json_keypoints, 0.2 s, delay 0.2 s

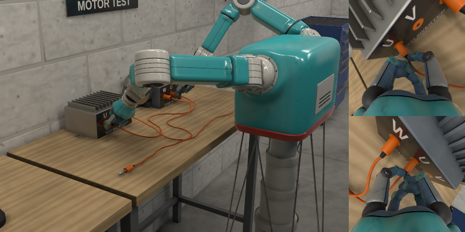R 537 -87 56, 53 4 -85, 7 -100 0, 0, tips 0 -12 119, -12 0 96, 0 0 116, 17 0 76. L 509 377 54, 61 2 -79, 5 -100 1, 27, tips 0 10 118, -12 0 96, 0 -30 123, 17 0 76. Base. Camera -494 1421 600, 54 -77 -34, -82 -58 1
{"right": {"points": [473.1, -90.9, 157.7, 536.5, -76.7, 56.3, 537.8, -96.7, 56.3], "thumb": [0.0, -12.4, 119.4], "index": [-11.6, 0.0, 96.3], "middle": [0.0, -0.1, 116.1], "ring": [17.4, 0.0, 76.2]}, "left": {"points": [435.8, 374.3, 148.9, 509.8, 353.5, 53.9, 507.5, 400.0, 53.3], "thumb": [0.0, 10.4, 118.3], "index": [-11.5, 0.0, 96.3], "middle": [0.0, -29.5, 122.9], "ring": [17.4, 0.0, 76.2]}, "base": [0.0, 0.0, 0.000]}

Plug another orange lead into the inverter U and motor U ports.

{"right": {"points": [487.6, -89.3, 157.8, 551.3, -75.0, 56.6, 552.6, -95.0, 56.6], "thumb": [0.0, 4.8, 108.1], "index": [-18.6, 0.0, 83.6], "middle": [0.0, -10.6, 108.5], "ring": [17.3, 0.0, 78.9]}, "left": {"points": [436.1, 375.7, 147.9, 510.0, 356.5, 52.8, 507.8, 400.1, 52.4], "thumb": [0.0, 7.6, 112.1], "index": [-17.9, 0.0, 84.2], "middle": [0.0, -29.3, 123.3], "ring": [17.5, 0.0, 79.9]}, "base": [0.1, 0.0, 0.000]}
